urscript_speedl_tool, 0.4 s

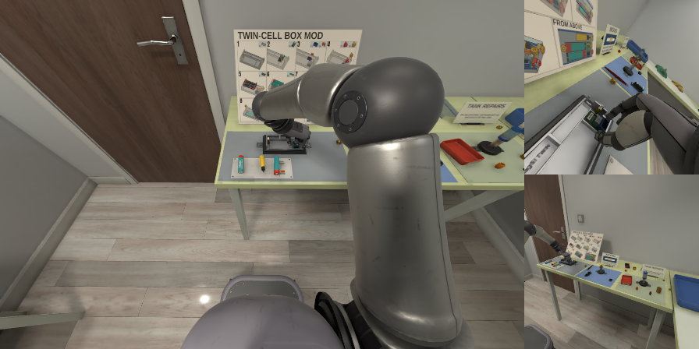R 115 420 428, 5 98 19, 100 -5 -2, 14, tips 13 21 105, 13 57 106, 6 36 63, -8 34 55. Base. Camera 455, 0 82 58, 100 0 0

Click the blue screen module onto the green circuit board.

speedl(in_tool([0.000, 0.000, 0.003, 0.00, 0.00, 0.00]), a=5)
rq_move(226)
set_thumb([0.002, 0.012, 0.000])
set_index([0.002, -0.013, 0.000])
set_middle([0.000, 0.000, 0.000])
set_ring([0.000, 0.000, 0.000])
set_base([0.000, 0.000, 0.000])
